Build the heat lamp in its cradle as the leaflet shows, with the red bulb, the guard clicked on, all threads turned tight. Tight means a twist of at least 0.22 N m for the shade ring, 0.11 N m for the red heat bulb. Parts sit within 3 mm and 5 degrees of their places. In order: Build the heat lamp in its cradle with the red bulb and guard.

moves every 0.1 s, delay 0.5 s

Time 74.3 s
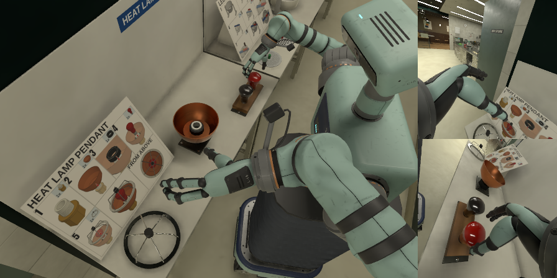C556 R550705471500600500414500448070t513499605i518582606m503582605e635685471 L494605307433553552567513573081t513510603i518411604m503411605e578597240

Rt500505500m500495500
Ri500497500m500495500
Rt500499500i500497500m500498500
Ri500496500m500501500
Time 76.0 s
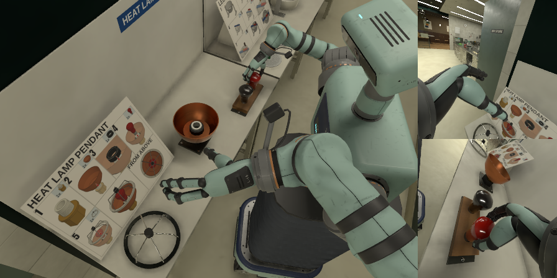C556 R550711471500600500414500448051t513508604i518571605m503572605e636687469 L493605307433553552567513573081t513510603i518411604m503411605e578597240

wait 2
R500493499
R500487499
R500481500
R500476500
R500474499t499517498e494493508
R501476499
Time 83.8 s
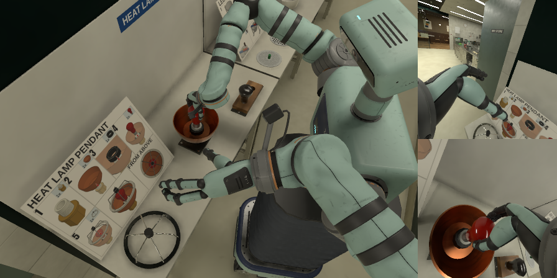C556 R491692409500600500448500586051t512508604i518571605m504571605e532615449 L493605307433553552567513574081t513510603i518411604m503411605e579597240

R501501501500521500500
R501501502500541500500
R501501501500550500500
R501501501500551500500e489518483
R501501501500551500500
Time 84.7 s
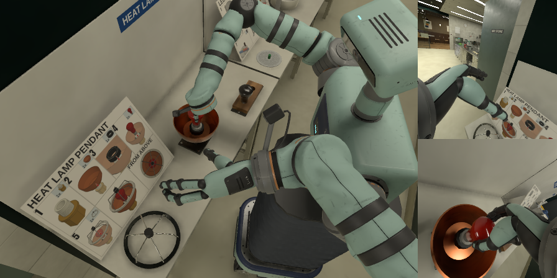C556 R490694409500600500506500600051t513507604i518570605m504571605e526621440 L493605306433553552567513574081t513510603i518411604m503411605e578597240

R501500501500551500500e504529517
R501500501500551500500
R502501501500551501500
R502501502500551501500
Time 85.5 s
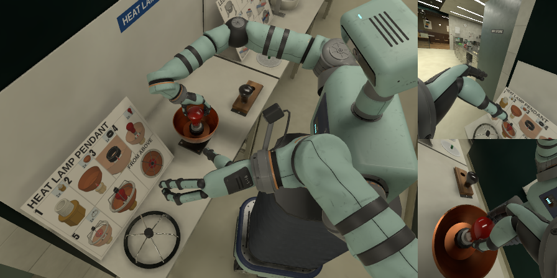C556 R490694409500600501600500496051t513507604i518570605m503571605e527641448 L493605307433553552567513573081t513510603i518411604m503411605e579597240

R501500501500552501500e532542519
R501500501500552501500
R501500502499551500500
R501500501500551500500
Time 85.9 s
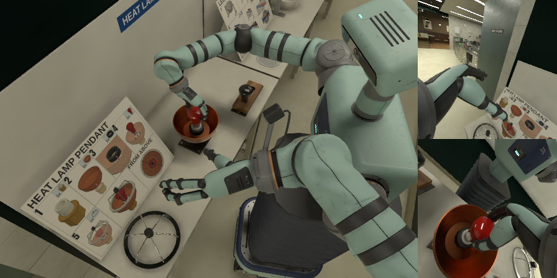C556 R491694409500600501569500427051t513507604i518570605m503571605e536659460 L493605307433553552567513573081t513510603i518411604m503411605e578597240

R501500501500551501500e523527502
R501500501500551501500
R502500501500549500500t500513499i500492500m500495500
R502500501500532500500t500504500i500497500m500498500
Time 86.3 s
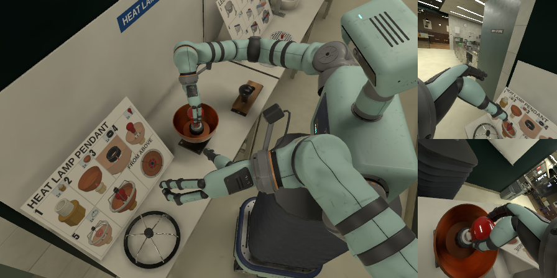C556 R491694409501600501498501400051t513507604i518571605m503571605e549675467 L493605307433553552567513573081t513510603i518411604m503411605e578597240

R501500501500513500500t500499500i500501500m500501500
Rt500498500
R501500501501501500500t500498500i500501500m500502500
Rt500498500i499502500m500502500
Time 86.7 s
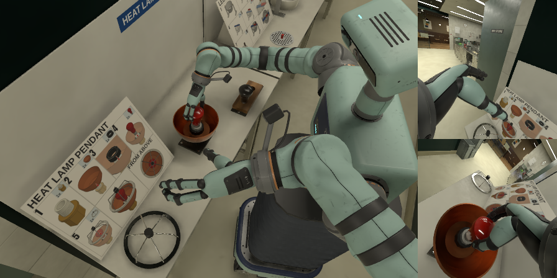C556 R491694409501600500429500429051t513508604i518571605m503571605e557684467 L493605306433553552567513573081t513510603i518411604m503411605e578597240

Rt500494500i499505500m500505500
Rt499494500i499506500m500505500
R501498500500499500500t499496500i500505500
R501498500500484500500i500502500
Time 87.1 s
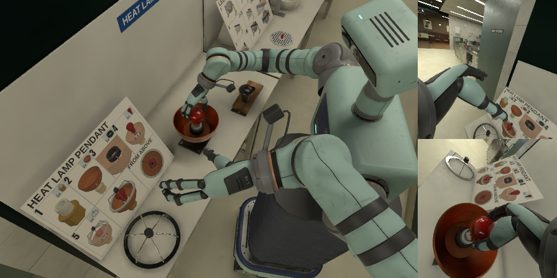C556 R491694409501600500416500445055t514506604i518573605m503573605e557684467 L493605307433553552567513573081t513510603i518411604m503411605e578597240

R501499500500463500500i500499500
R501499500500452500500
R500498500499449500500e482481498
R500498500499448500500
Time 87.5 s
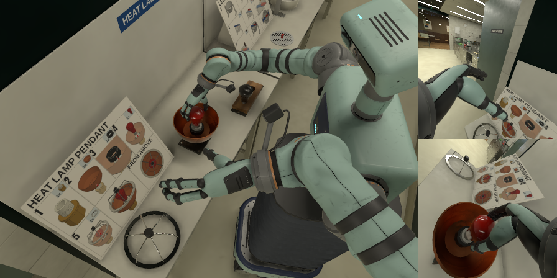C556 R491695409501600500416501445065t513500604i517579605m503578605e557684467 L493605307433553552567513573081t513510603i518411604m503411605e578597240

R501498500499448500500
R501498500500449500500
R500497500500449500500
R500497500500449500500
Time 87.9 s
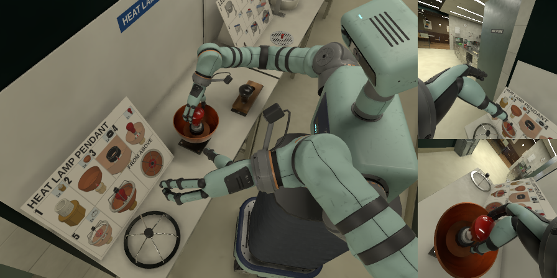C556 R491695409501600501458501409066t513500604i517579605m503578605e552678468 L493605307433553552567513574081t513510603i518411604m503411605e579597240

R501498500500448501500
R501498500500448501500
R501498500500449500500
R501498500500448500500
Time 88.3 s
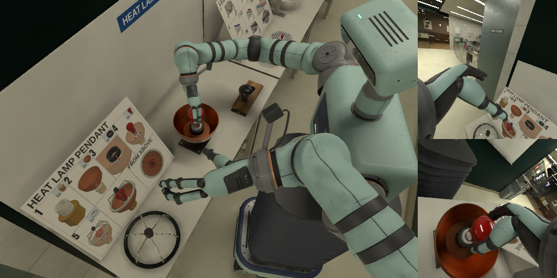C556 R491695409501600500535500406066t513500604i517579605m503579605e540663463 L493605307433553552566513574081t513510603i518411604m503411605e579597240

R501498500500448501500
R501499500501448501500
R502499500501447501500e494477479
R502499500500447501500
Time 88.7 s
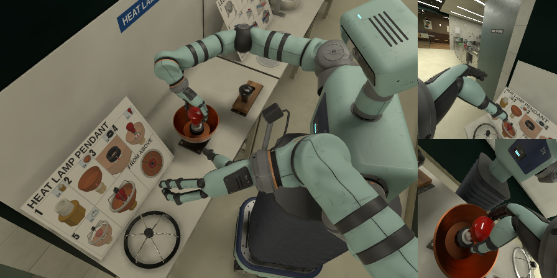C556 R491694409500600500591499458066t513500604i517579605m503579605e528645452 L493605307433553552566513574081t513510603i518411604m503411605e579597240

R501499500500448501500
R501499501501448500500
R501499501501448500500
R501499500500448500500
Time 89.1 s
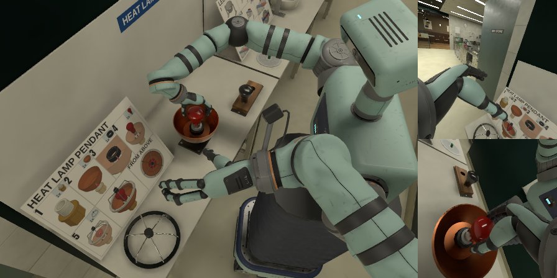C556 R490694409501600500594500534066t513500604i517579605m503579605e524632441 L493605306433553552566513574081t513510603i518411604m503411605e579597240

R501499500499449500500
R502498501499449500500e512489522
R501498501499449501500t500502500i500498500m500499500
R501499501500449500500t500505500i500494500m500495500
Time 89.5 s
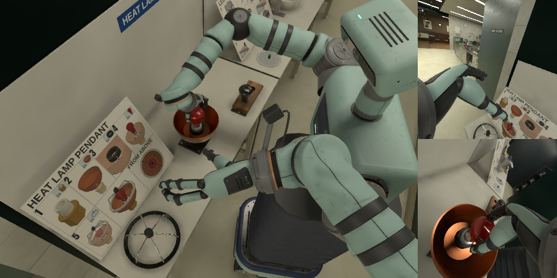C556 R490694409501600500541500591066t513500604i517579605m503579605e525622439 L493605306433553552567513574081t513510603i518411604m503411605e579597240

R501499501500450500500t500505500
R501498501499465500500t500505500i500494500m500495500
R502498501499486500500t500505500i500495500m500495500
R501499500t500501500i500494500m500495500
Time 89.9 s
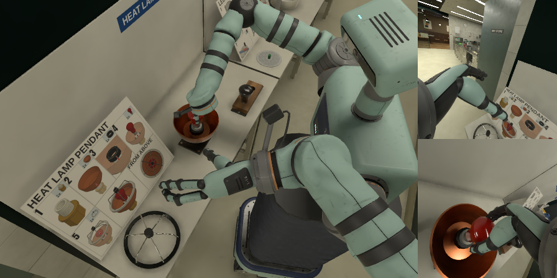C556 R490694409501600500463500593066t513500604i517578605m503579605e530617447 L493605306433553552567513573081t513510603i518411604m503411605e579597240

Ri500499500m500495500
Rt500501500m501500500
Rt500509500i500496500m500499500
R501499501500516500500t501516500i500491500m500497500
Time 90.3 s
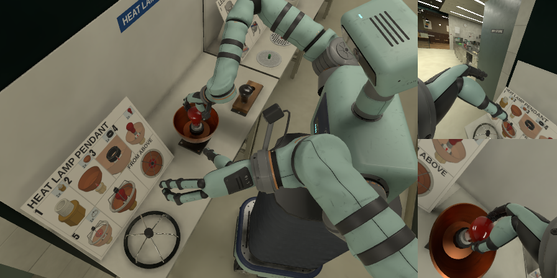C556 R490694409500600501417500555056t513504604i517572605m503573605e536615457 L493605307433553552567513573081t513510603i518411604m503411605e579597240

R501499501500537500500t501519498i500488499m500495499
R500499501500548500500m500494499
R500499500500551500500t501518498i500488499m500494499e483511474
R501499501501552500500
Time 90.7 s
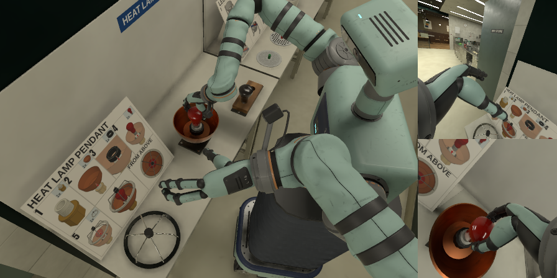C556 R490694409501600500417500555055t513504604i517572605m504571605e536615457 L493605307433553552567513573081t513510603i518411604m503411605e579596240

R502499502501552500500
R502499501501551501500
R502499501500551500500
R501499501500551500500
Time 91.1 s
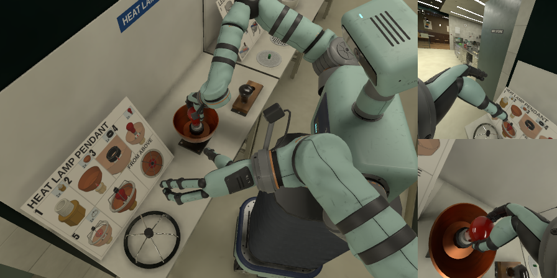C556 R490694409501600499458501591051t512506604i518570605m504570605e529618446 L493605306433553552566513574081t513510603i518411604m503411605e579597240

R501499502500551500500t503518499e497523503
R502499502500551500500
R502500502500551500500
R502500501500551500500
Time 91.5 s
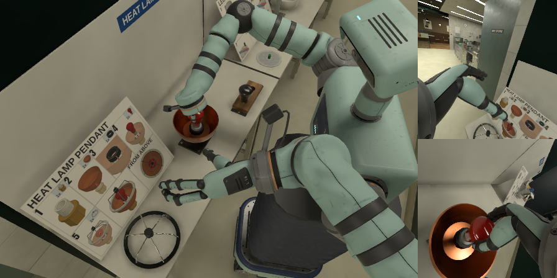C556 R491694409500600500535500594051t512506604i518570605m504570605e525623439 L493605306433553552567513574081t513510603i518411604m503411605e579597240

R502499501500551500500
R502500502500551500500e513537528
R501500502500551500500
R501500502500551500500t504518498i499489499
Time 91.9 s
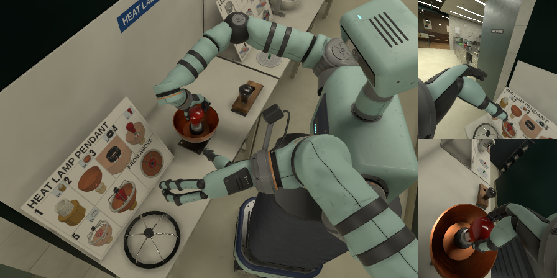C556 R491694409500600500591500542051t512506604i518570605m504570605e524634442 L493605306433553552567513574081t513510603i518411604m503411605e579597240

R502500501500552501500
R502500501500552501500e529543525
R501500502499552501500
R501500501499552501500
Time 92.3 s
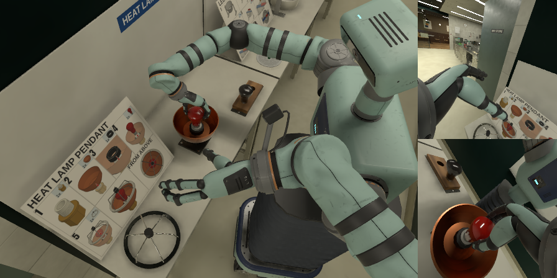C556 R491694409501600500594500466051t513506605i518570605m504570605e530648453 L493605306433553552567513573081t513510603i518411604m503411605e579597240

R501500501500552500500e530536511
R501499501500551500500
R501499501500551501500
R501500500500552502500e520524501
